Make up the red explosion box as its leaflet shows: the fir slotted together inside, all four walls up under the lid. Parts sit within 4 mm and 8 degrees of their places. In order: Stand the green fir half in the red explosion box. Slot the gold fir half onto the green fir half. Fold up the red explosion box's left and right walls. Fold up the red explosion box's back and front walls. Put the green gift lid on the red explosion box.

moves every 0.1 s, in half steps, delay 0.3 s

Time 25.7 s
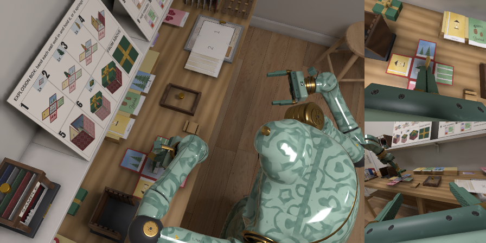C562 R593783434400507494493488599110e671799372 L486789363445581519533501594001e485730289

L502510499
L502510499
L500510500
L500510500
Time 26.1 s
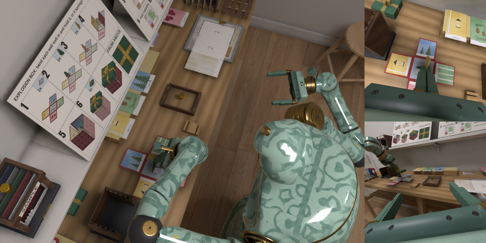C562 R593783434400507494493488599110e671799372 L486792363445581518533501595001e484731290

L500510500
L502510499
L501510497
L499510498
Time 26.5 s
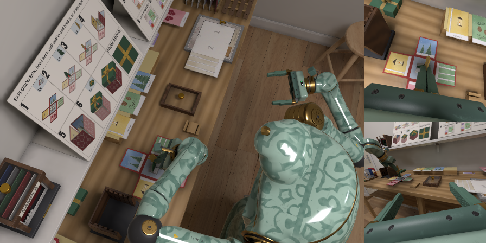C562 R593784434400507494493488599110e671799372 L486794363445581518533501595001e484733290

L500510500
L500510500
L500510500
L502510499
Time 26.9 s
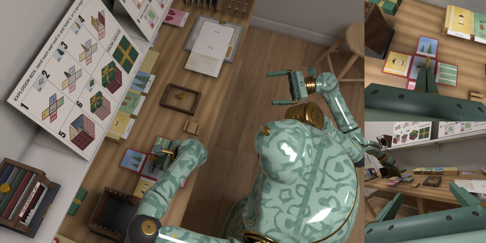C562 R593783434400507494493488599110e671799372 L486796363445581519533501594001e484734290

L502510499
L500510500
L499510498
L499510498
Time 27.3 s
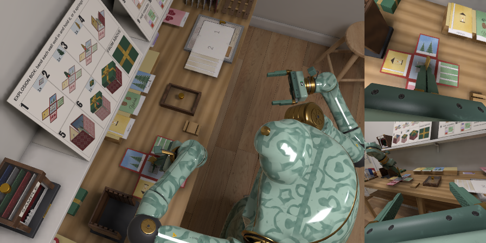C562 R593783434400507494493488599110e671799372 L486799363445581519533501595001e484736291

L502510499
L502510499
L502510499
L500510500
